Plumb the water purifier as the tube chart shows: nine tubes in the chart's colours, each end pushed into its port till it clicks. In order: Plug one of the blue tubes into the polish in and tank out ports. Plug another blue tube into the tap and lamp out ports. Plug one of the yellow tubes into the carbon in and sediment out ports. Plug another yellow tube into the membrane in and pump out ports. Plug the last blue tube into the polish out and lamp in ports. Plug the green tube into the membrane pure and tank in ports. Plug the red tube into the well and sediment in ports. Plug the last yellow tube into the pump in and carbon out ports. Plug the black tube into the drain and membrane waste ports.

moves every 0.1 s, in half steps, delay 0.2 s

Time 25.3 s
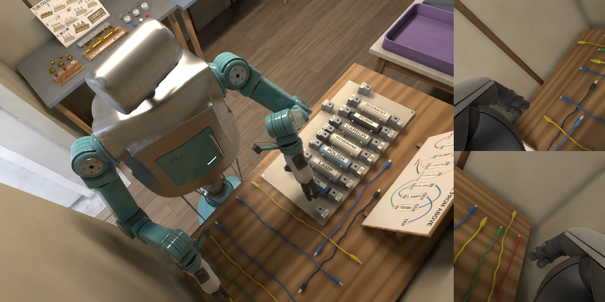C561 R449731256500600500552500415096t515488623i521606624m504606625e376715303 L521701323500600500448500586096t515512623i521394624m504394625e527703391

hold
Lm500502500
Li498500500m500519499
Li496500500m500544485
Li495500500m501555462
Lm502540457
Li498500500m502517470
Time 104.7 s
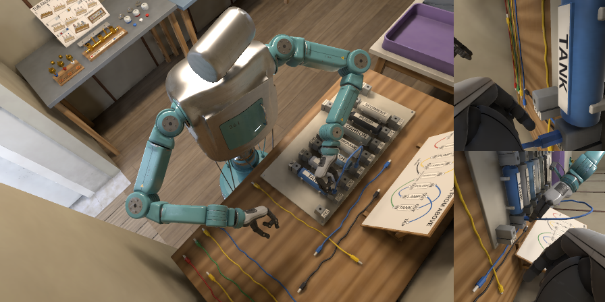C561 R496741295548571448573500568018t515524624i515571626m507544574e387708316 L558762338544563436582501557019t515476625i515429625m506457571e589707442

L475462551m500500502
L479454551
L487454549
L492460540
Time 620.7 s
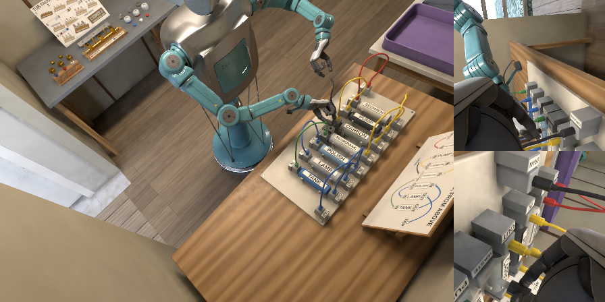C561 R571759413549545426582506557003t516534624i517559625m507545563e460725413 L573745472545563436582500558018t515476624i515430626m506456574e543718578

hold
R496508501502500499500
R494514500506502498500
R496516499
R498514501
R501514502
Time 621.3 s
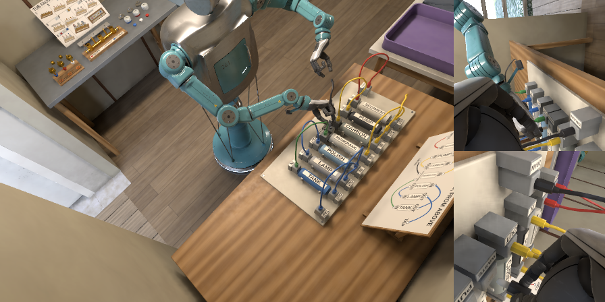C561 R570761413549547426582504557003t516534624i517559625m507545563e459726413 L573745472545563436582501558018t515476624i515430626m506456574e543718578

R500512500
R497512499
R497514499
R496516499500500500500
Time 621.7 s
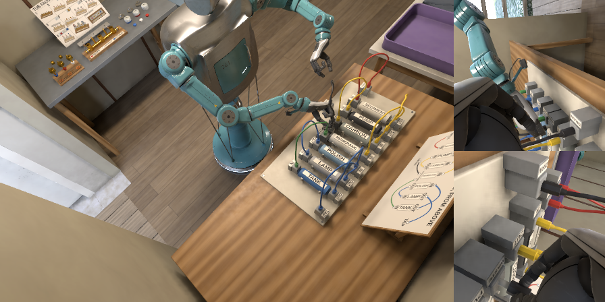C561 R570764413549547426582503557003t516534624i517559625m507545563e459727415 L573745472545563436582501558018t515476624i515430626m506456574e543718578

R496516499
R497516497
hold
R497508497
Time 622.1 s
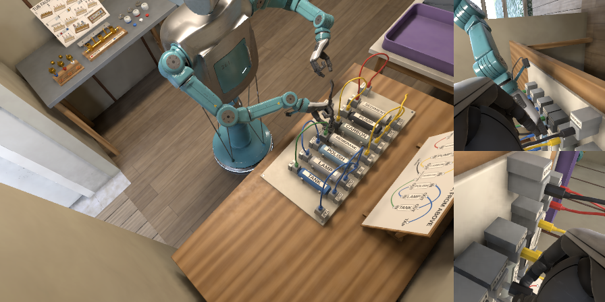C561 R570765413549546426582503557003t515534623i516559625m507545563e459728415 L573745472545563436582500558018t515476624i515430626m506456574e543718578

hold
hold
R497506497t503511496i502488496e502494493
R497504499t501504499i500496499e503490491
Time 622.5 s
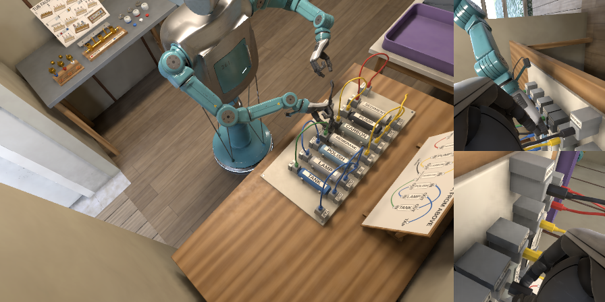C561 R570765413550546426582503557003t515534623i516559625m507545563e459729415 L573745472545563436582501558018t515476624i515430626m506456574e543718578

R500500500t500499500i500501500e505488490
R500496500505500503500t500499500i500501500e506486487
R501484497515502508500t500498500i500501500
R503474495523504511500
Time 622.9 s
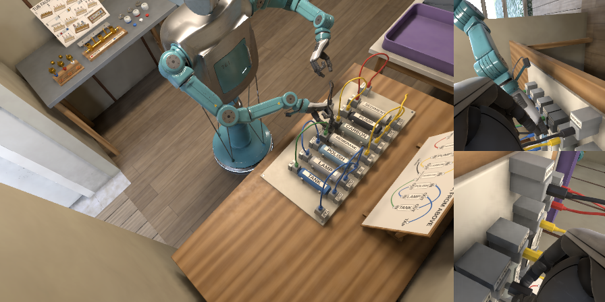C561 R570765413549546426582503557005t515533624i516560625m507545563e459727414 L573745472545563436582500558018t515476624i515430626m506456574e543718578

R504474494523502513500
R503478495521502512500
R501486497515502506500i500501500m500500502
R502494499t500499500i499502500m500500504
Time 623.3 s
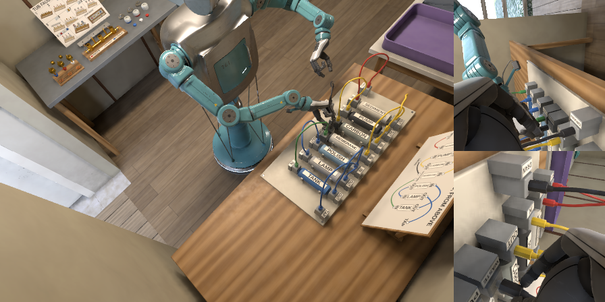C561 R570762413544559433583501556007t515531624i516561625m507545563e461721410 L573745472545563436582500558018t515476624i515430626m506456574e543718578

Rm500497506
Rt500499501m500499507
Rt500499501i500501500
Rt500501500i500497500m499501505
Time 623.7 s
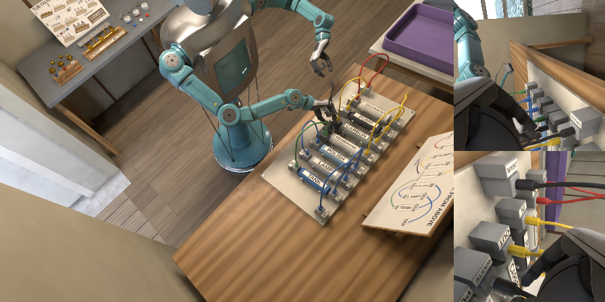C561 R570760413542565437583500555008t515531624i515563625m507543567e462719408 L573745472545563436582500558018t515476624i515430626m506456574e543718578

Rt501505500i501495500
hold
Rt500504500i500495500
Rt500504500i500495500
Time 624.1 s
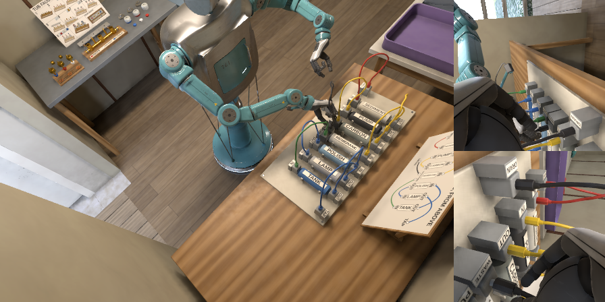C561 R570760413542565436583500555006t515531624i516561626m506543574e462719409 L573745472545563436582501558018t515476624i515430626m506456574e543718578

Rt500504500i500495500
Rt500504500i501494500
Rt500503499i500496499
Rt501508498i502491497m500500498
